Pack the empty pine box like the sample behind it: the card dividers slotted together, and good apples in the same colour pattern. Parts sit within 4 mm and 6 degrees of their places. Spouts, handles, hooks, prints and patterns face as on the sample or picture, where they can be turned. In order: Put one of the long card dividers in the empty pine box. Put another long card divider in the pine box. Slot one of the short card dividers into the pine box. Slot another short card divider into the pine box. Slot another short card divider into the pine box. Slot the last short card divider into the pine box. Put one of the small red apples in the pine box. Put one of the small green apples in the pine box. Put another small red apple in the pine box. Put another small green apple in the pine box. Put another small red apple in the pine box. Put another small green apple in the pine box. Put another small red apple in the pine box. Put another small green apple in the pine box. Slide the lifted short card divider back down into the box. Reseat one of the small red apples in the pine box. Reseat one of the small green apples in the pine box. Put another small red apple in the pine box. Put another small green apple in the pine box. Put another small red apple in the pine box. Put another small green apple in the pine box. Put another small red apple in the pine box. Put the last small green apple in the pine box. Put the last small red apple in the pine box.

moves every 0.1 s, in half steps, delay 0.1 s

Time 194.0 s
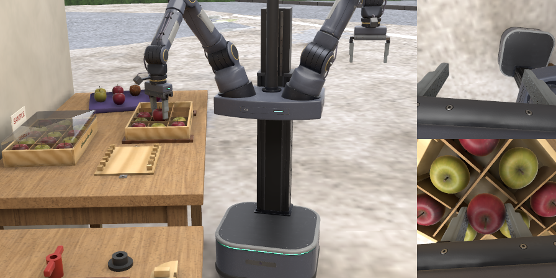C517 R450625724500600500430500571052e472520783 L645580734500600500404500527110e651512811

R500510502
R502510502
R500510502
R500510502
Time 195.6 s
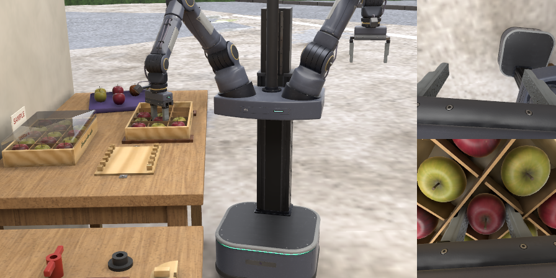C517 R450633724500600500431501572056e471523780 L645580734500600500404500527110e651512811

hold
hold
hold
hold
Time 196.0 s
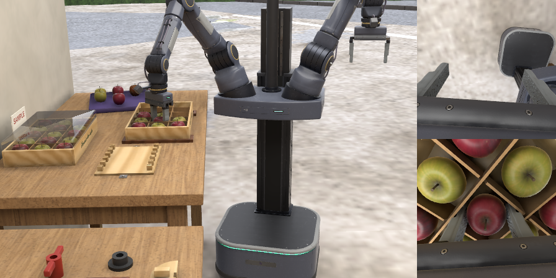C517 R450633724500600500431501572055e471523780 L645580734500600500404500527110e651512811

hold
R500474502
R500450502
R500432502
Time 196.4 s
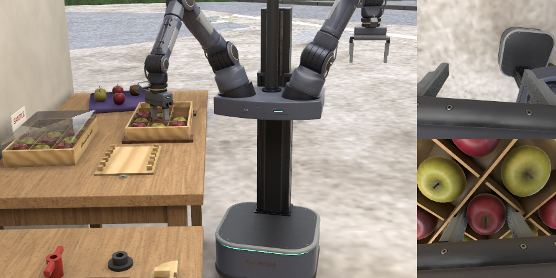C517 R450632724501600500431500572055e471522780 L645580734500600500404500527110e651512811

R502434500500498500500
R501448494500492500500
R500470488500484500507
R500490488500472500500
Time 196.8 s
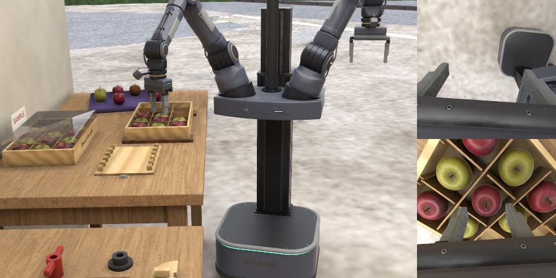C517 R450620724500600499430501571055e473518785 L645580734500600500404500527110e651512811

R498500488500464500500
R498504488500462500500
R500504486500460500500
R502504488500460500500
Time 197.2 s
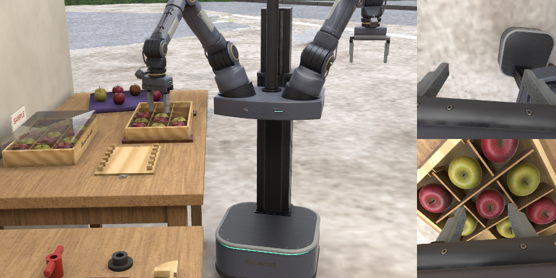C517 R449619721500600500415500553062e472520784 L645580734500600500404500527110e651512811

R500504488500460500500
R498504488500460500500
R500506488500460500500
R500508488500460502500
